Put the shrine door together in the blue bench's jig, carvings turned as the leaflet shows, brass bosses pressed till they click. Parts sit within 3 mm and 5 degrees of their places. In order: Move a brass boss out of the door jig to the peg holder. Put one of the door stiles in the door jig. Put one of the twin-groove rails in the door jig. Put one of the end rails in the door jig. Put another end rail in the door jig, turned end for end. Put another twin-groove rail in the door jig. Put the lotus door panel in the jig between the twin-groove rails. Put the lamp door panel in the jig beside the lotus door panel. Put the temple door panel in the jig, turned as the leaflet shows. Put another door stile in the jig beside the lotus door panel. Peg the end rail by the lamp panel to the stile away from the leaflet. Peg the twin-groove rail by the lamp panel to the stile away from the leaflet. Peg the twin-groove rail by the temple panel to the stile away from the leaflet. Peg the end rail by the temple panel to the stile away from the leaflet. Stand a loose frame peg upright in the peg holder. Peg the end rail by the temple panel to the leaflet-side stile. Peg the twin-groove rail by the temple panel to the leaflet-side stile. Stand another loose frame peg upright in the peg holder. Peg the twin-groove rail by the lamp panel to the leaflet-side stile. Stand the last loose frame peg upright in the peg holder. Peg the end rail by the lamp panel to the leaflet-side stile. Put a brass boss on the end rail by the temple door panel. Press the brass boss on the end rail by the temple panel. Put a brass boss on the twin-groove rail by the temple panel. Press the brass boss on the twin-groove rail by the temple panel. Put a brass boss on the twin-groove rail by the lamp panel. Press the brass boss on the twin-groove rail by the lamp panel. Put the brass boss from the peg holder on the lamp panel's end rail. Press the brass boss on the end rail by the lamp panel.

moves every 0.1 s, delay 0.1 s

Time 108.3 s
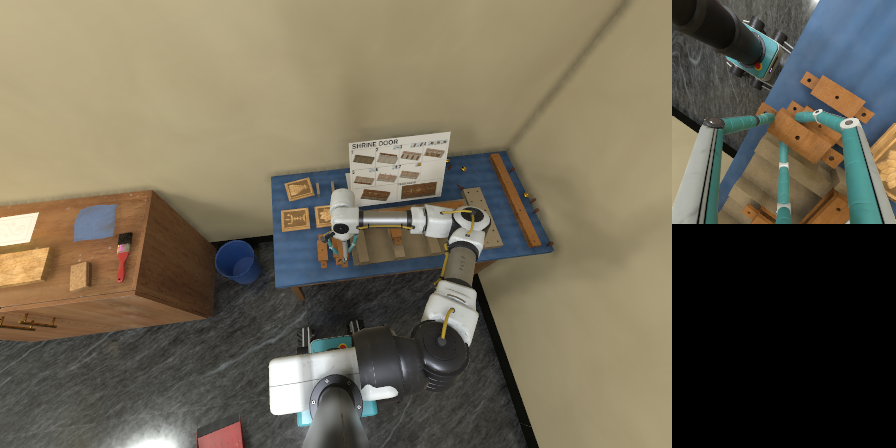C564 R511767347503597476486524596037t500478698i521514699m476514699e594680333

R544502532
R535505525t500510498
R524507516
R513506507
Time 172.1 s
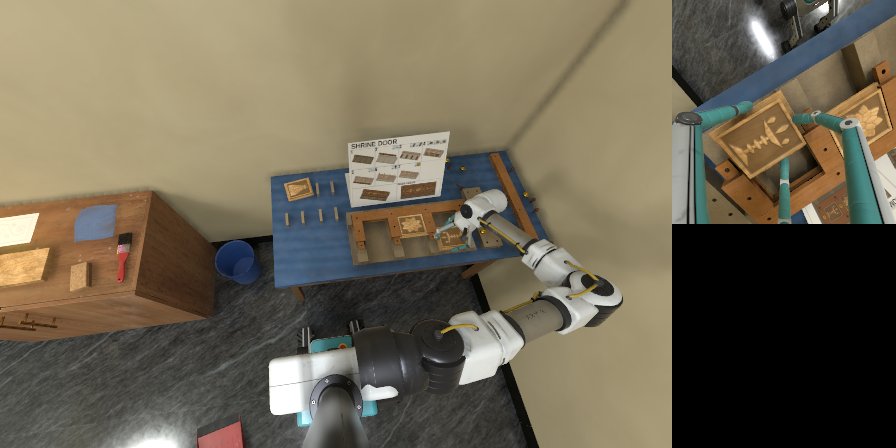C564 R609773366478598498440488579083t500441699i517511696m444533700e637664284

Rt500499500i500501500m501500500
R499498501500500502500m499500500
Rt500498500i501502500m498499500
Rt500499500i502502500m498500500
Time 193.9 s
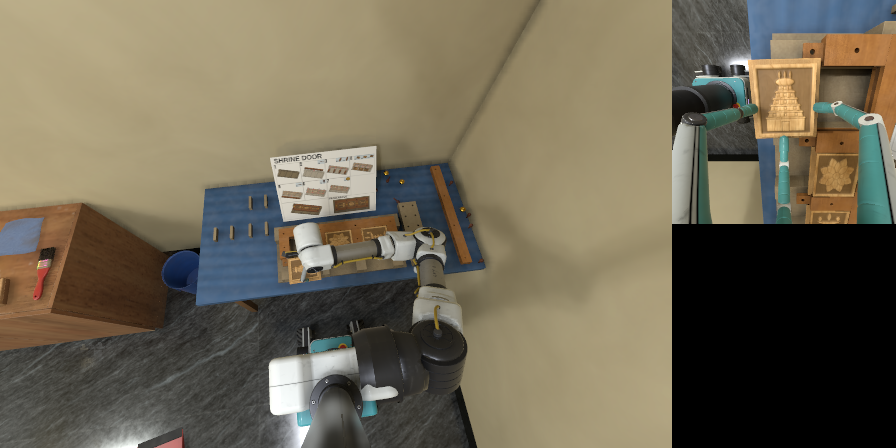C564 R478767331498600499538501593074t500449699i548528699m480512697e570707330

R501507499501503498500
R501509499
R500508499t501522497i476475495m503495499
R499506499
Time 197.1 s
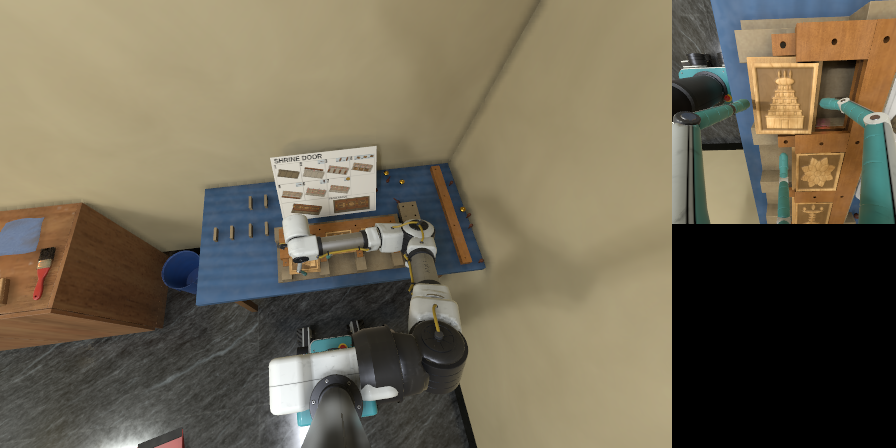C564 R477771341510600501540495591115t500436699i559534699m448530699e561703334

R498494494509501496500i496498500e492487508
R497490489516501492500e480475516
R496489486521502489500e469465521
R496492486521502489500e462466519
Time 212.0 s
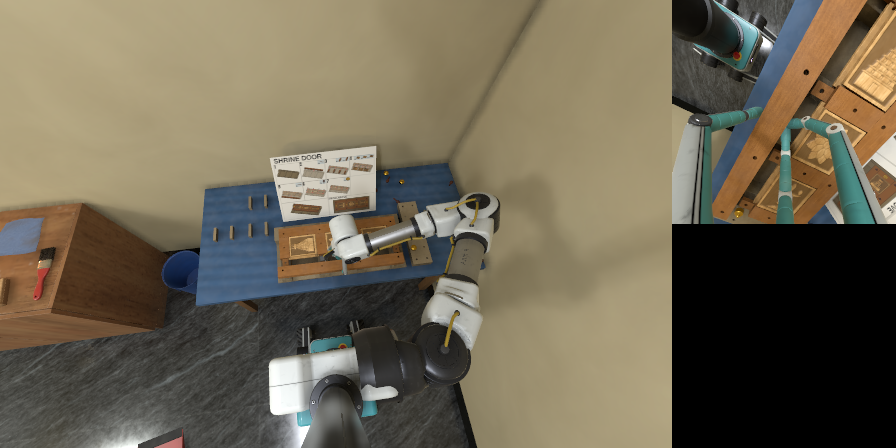C564 R506768338500600500487500599023t500459699i504505699m496505699e593668336

hold
hold
hold
hold
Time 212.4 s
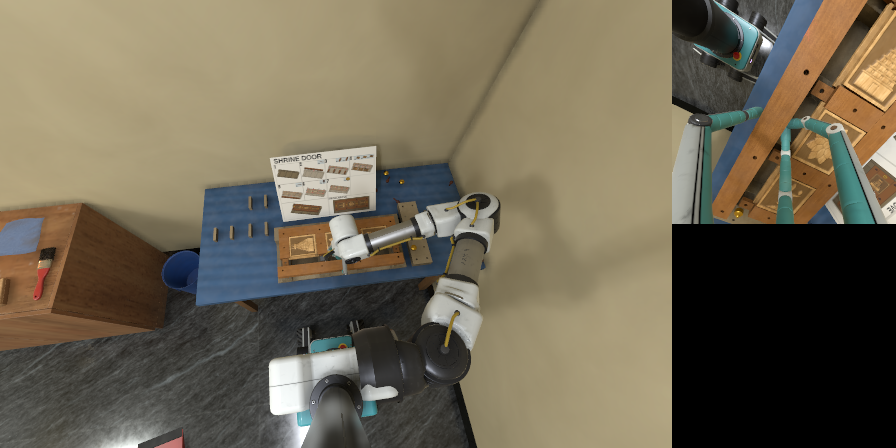C564 R506768338500600500487500599023t500459699i504505699m496505699e593668336

hold
hold
R499499499
hold
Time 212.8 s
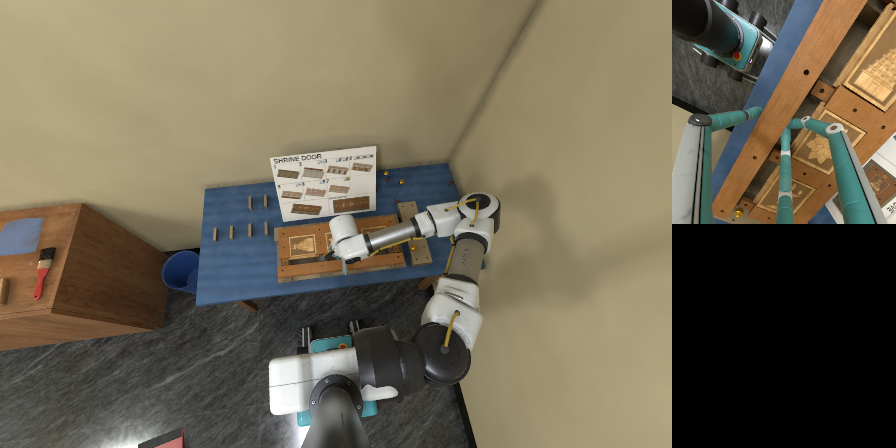C564 R506768338500600500487500599023t500459699i504505699m496505699e593668336

hold
R501503500
R503507500502500499500
R504510500
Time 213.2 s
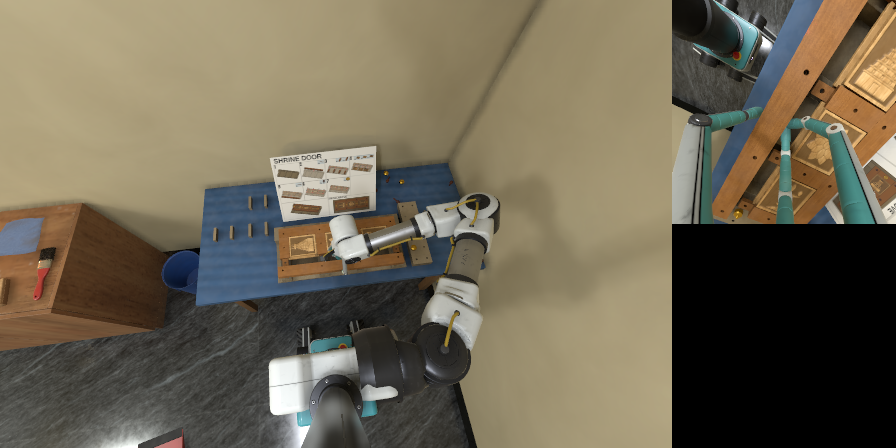C564 R506770339500600500487500599023t500459699i504505699m496505699e593669336

R503511499502499499500
R501511499
R500510499
hold
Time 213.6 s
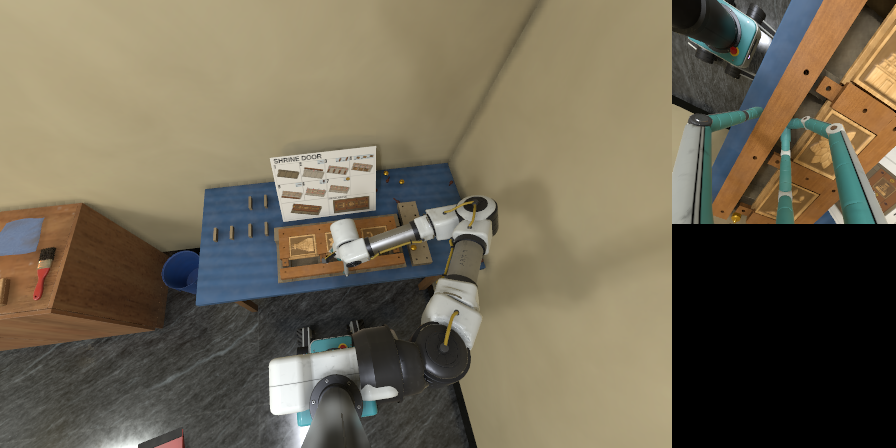C564 R507774339501600502486498599023t500459699i504505699m496505699e593671336

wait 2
R499502499t500511499i489492495m511492495
Rt500501500i500500501m500500501
Rt500499500i501500500m499500500
R500502499t500499500i501501500m499501500
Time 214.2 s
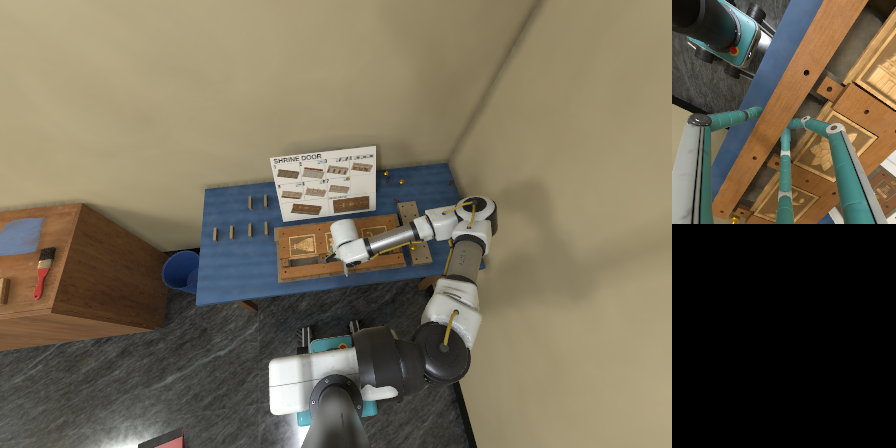C564 R507774339501600502486498599026t500457699i505506700m495506700e592672336

Rt500498500i501501499m499501499
Rt500498500i502501500m498501500
Rt500491500i511505500m489505500
Rt500488501i523510500m478510500
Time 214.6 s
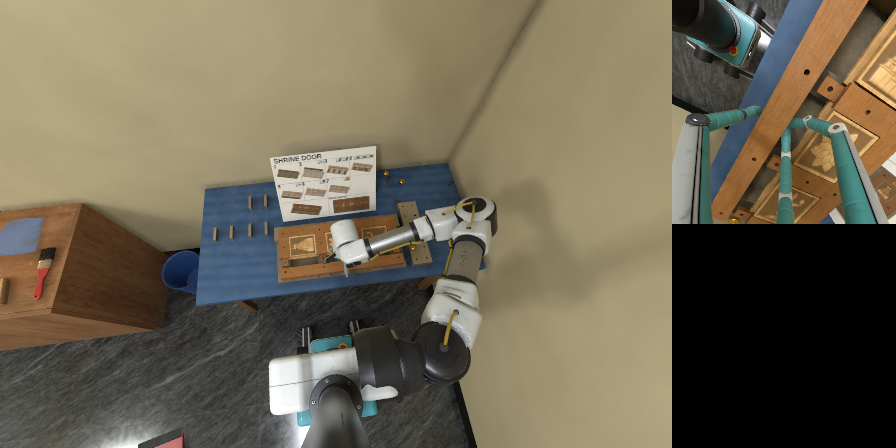C564 R507775339501600502486498599031t500454699i507508699m493508699e593672336

R499499499t500492501i524511500m477511500
Rt500499500i517508500m483508500
R499497497506500501500t500503500
R498493492515500502500t500504500
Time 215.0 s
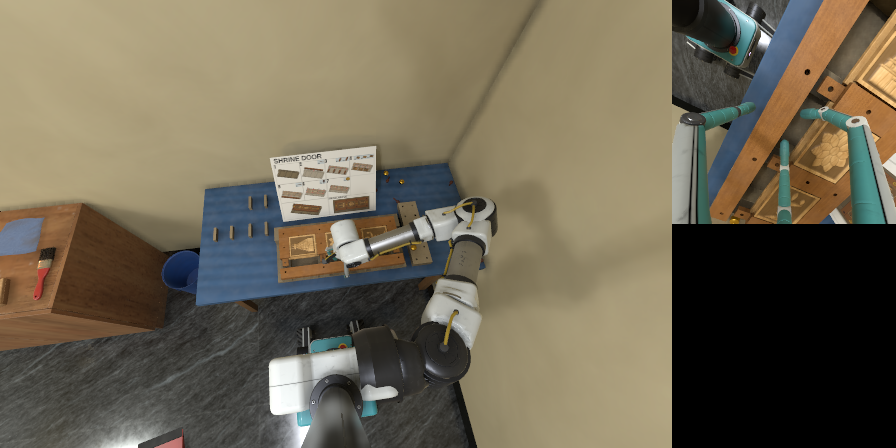C564 R507775339501600502486498599074t500445699i533519699m468519700e593672335

R498489487523500504500t500504500m499500500
R497487485527500504500t500504500e508520491
R497488487523501504500t500504500e504520492
R496492492515501503500t500504500e501512496
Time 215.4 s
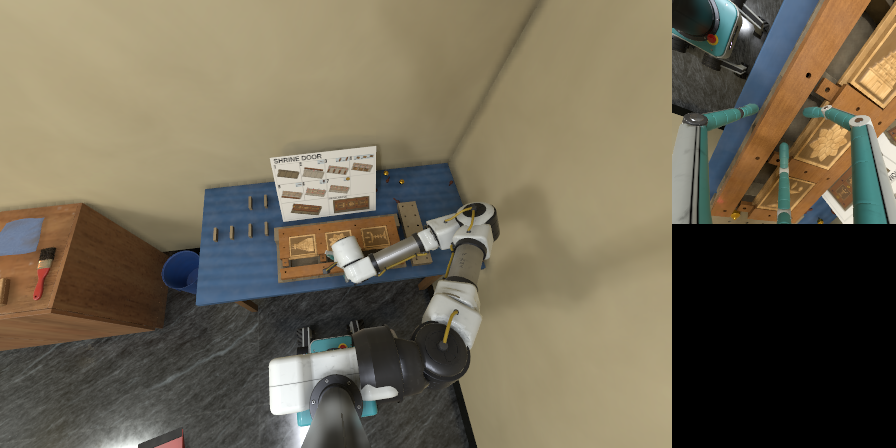C564 R507772337497596527486473595072t500451700i534520699m466520700e595678333

Rt500504500
Rt500504500
Rt500505500
Rt500505500
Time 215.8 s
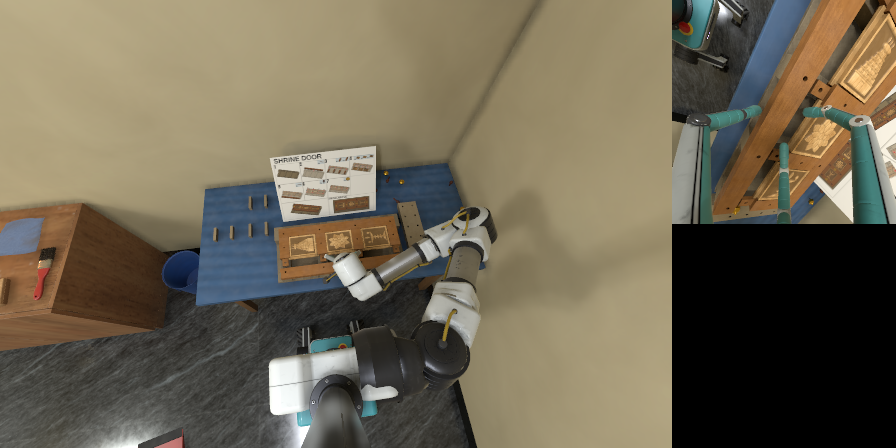C564 R506770337495593536488464592069t500456700i534520699m466520700e594680333

Rt500504500
hold
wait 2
R499499502
R499499505
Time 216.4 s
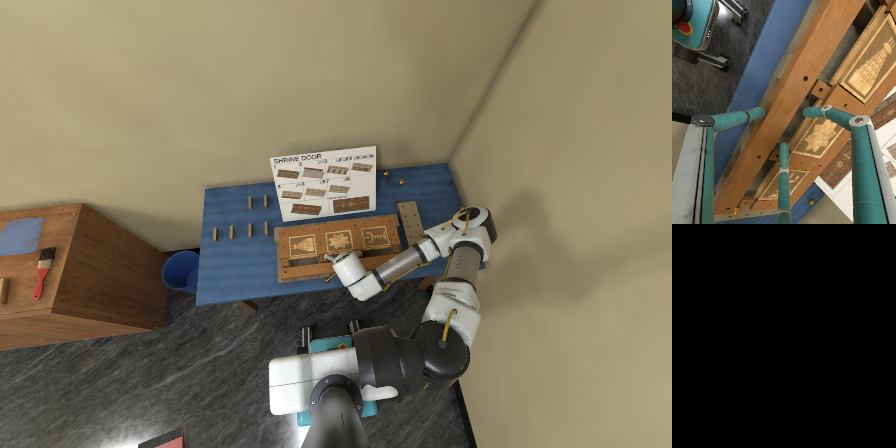C564 R506770337495593536488464593066t500460700i534520699m466520700e594680333

R498499508
R498499509
R498499510
R498499511t500502500
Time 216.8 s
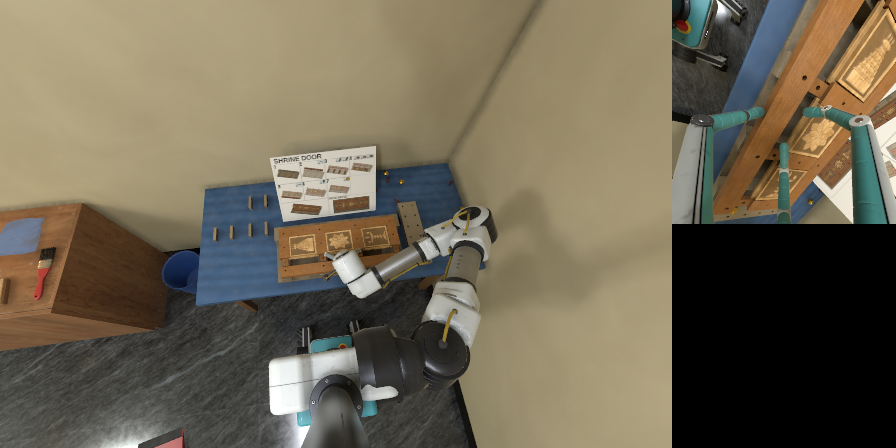C564 R506770339495593535488464593067t500459700i534520699m466520700e594679333

R498499512
R497499512
R497499514t500503500
R496499516
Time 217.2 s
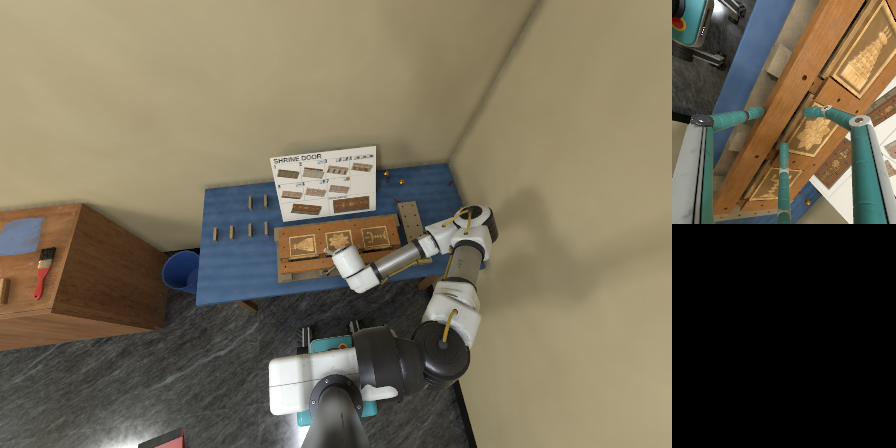C564 R505770344495593535488464593067t500459700i534520699m466520700e594678333

R496499519
R496499518t500503499e501492502
R497499513
Rt500507499
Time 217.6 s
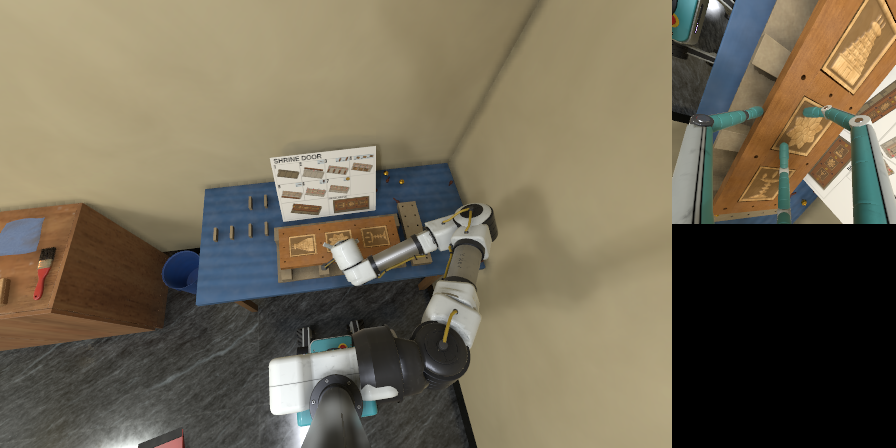C564 R504770349495594535488465593070t500455700i534520699m466520700e594676335

R498499506501500500500t500511499
Rt500514499
Rt500516499
Rt500518499
